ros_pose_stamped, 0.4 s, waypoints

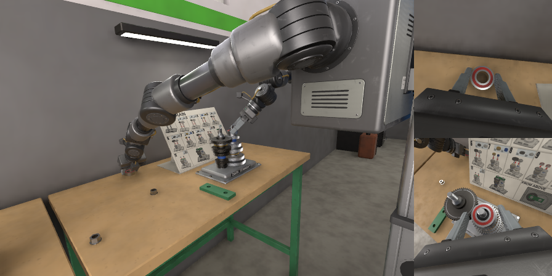R 531 -10 185, 47 53 -71, 75 -66 0, 66. L 818 391 19, 71 0 -71, 0 -100 0, 51. Base. Camera -150 630 358, 79 -57 -22, -60 -80 -6
right_pose: {position: {x: 0.5307, y: -0.0097, z: 0.1845}, orientation: {x: -0.843, y: -0.379, z: -0.348, w: 0.156}}
right_gripper: {position: 0.0658}
left_pose: {position: {x: 0.8180, y: 0.3909, z: 0.0192}, orientation: {x: 0.924, y: 0.000, z: 0.382, w: 0.001}}
left_gripper: {position: 0.0511}
base: {forward: 0.0000, left: 0.0000, turn_left: 0.000}

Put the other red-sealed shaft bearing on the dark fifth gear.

right_pose: {position: {x: 0.5120, y: -0.0769, z: 0.1791}, orientation: {x: -0.840, y: -0.387, z: -0.347, w: 0.159}}
right_gripper: {position: 0.0508}
left_pose: {position: {x: 0.8139, y: 0.3875, z: 0.0912}, orientation: {x: 0.924, y: 0.001, z: 0.383, w: 0.001}}
left_gripper: {position: 0.0413}
base: {forward: 0.0002, left: 0.0001, turn_left: 0.000}
